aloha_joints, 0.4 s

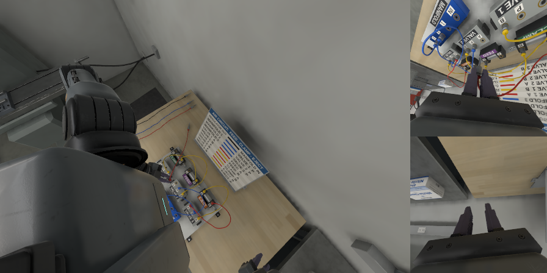R joints -49 22 -5 130 7 -38 4, 299 -277 216, 68 1 -73, -18 97 -16, 31. L joints -43 64 -70 127 45 -14 10, 29 188 184, 45 -37 -81, 59 81 -5, 12. Torso joints 737. Base. Head 68 69. Camera 181 52 964, 14 34 -93, 93 -37 0
[-0.759, 1.118, -1.219, 2.219, 0.788, -0.251, 0.166, 0.13, -0.857, 0.392, -0.089, 2.270, 0.122, -0.658, 0.073, 0.33, 0.737, 0.000, 0.000, 0.000, 1.186, 1.201]

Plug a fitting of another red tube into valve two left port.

[-0.702, 0.973, -1.198, 2.029, 0.743, -0.248, 0.183, 0.00, -0.857, 0.392, -0.089, 2.270, 0.121, -0.657, 0.073, 0.33, 0.737, 0.000, 0.000, 0.000, 1.185, 1.201]
